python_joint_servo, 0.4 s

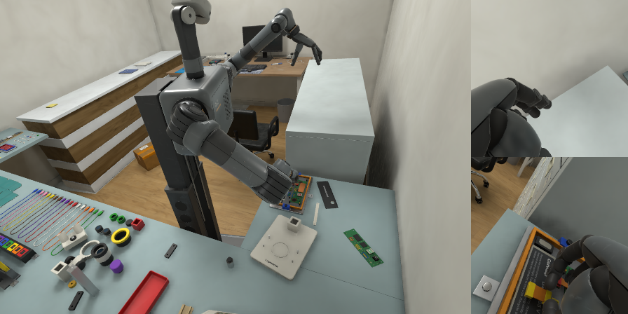R joints 57 25 -112 95 5 -29 69, 356 116 31, 1 0 -100, 38 92 0, 2, tips 16 34 108, 25 59 110, 6 45 63, -14 42 57. L joints -17 76 51 126 84 -91 21, 427 456 525, 0 0 -100, -100 0 0, 96, tips 17 13 122, 29 -106 123, 6 -107 125, -18 -107 121. Torso joints 792. Base. Camera 386 -788 877, -24 78 -58, 97 20 -12
right.servo_j([0.996, 0.442, -1.951, 1.659, 0.084, -0.512, 1.202])
right.gripper.move(0.002)
right.move_thumb(0.016, 0.034, 0.108)
right.move_index(0.025, 0.059, 0.110)
right.move_middle(0.006, 0.045, 0.063)
right.move_ring(-0.014, 0.042, 0.057)
left.servo_j([-0.298, 1.324, 0.884, 2.193, 1.474, -1.583, 0.363])
left.gripper.move(0.096)
left.move_thumb(0.017, 0.013, 0.122)
left.move_index(0.029, -0.106, 0.123)
left.move_middle(0.006, -0.107, 0.125)
left.move_ring(-0.018, -0.107, 0.121)
torso.move(0.792)
base.move(0.000, 0.000, 0.000)

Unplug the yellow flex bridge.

right.servo_j([0.995, 0.429, -1.958, 1.644, 0.085, -0.516, 1.201])
right.gripper.move(0.000)
right.move_thumb(0.021, 0.054, 0.096)
right.move_index(0.023, 0.040, 0.096)
right.move_ring(-0.013, 0.042, 0.057)
left.servo_j([-0.298, 1.325, 0.883, 2.192, 1.474, -1.582, 0.363])
